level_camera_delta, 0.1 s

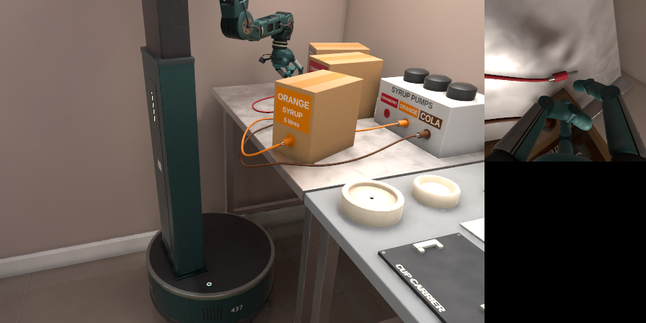R 212 417 1575, 46 84 30, 70 -55 46, 35, tips 0 29 106, 21 12 152, -20 12 153. Base. Camera 1290, 0 45 89, 100 0 0

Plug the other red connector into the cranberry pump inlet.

R499499499500499500501t500501500i501501500m500500500 B500500500
